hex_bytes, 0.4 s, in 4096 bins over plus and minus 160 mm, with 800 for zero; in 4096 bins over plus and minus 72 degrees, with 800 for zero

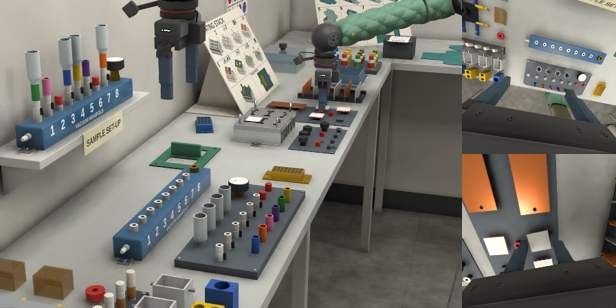R 284 657 2278, 0 100 0, 20 0 98, 47. L -91 348 1340, 0 100 0, 31 0 95, 110. Base. Camera 678, 0 34 94, 100 0 0

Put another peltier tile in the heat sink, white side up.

7FB8068037F37FA800B33800800800800800800000800800800
